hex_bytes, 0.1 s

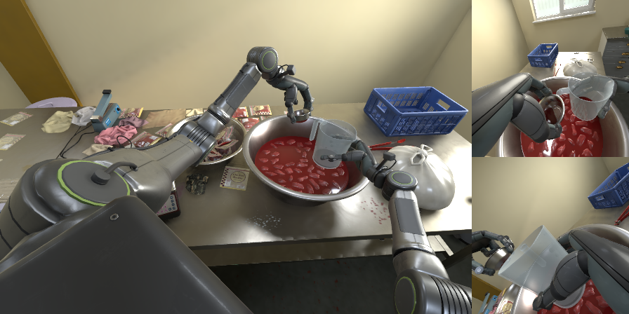R 344 530 603, -83 21 51, 52 0 85, 105, tips 16 -10 147, 25 114 149, 5 112 150, -15 111 145, -33 107 130. L 231 440 674, 25 92 -31, -77 0 -64, 54, tips 17 -19 148, 29 -91 149, 8 -91 149, -12 -51 66, -26 -50 60. Camera 830, 0 69 72, 100 0 0

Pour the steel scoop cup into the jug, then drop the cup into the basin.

80080080180080080035B8008008008008008008008008008008008008008008007507AD8E28057757CEA80800800800800800800800800800800800800800800800
